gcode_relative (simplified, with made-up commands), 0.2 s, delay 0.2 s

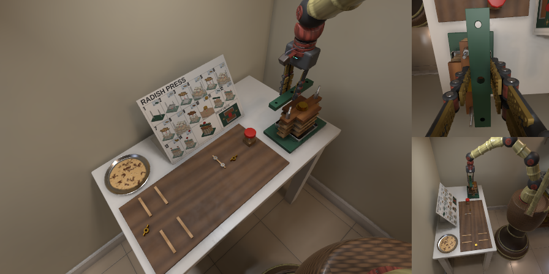R 683 69 240, 0 1 -100, 80 60 1, 31. Camera 47 335 801, 62 6 -78, -1 -100 -8

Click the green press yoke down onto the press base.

G91 G1 X2.4 Y-15.1 Z-1.3 A0.0 B0.0 C0.0 S0.0
